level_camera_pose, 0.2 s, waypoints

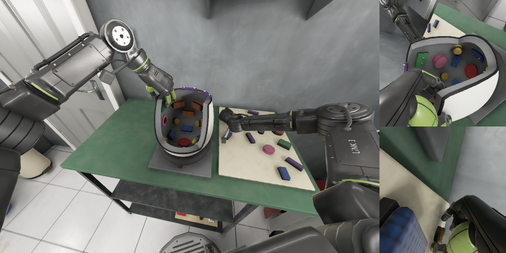R 243 487 591, 61 57 56, -68 0 74, 26, tips 14 20 125, 15 78 125, 6 43 74, -10 40 66, -21 39 59. L -105 257 416, -12 91 40, -95 -22 23, 26, tips 10 -23 123, 26 -65 126, 3 -64 126, -10 -43 56, -22 -41 51. Base. Camera 507, 0 68 73, 100 0 0
R561622398561557556432500574026t500500500i500500500m500500500r500500500l500500500 L474564354488591540405478523026t500500500i500500500m500500500r500500500l500500500 B500500500

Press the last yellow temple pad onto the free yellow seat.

R561620398561557556432500574018t502510498i502491499m500500499l500500499 L474565354488591540406477524011t510447470i495525490m502526487r500501500l501501501
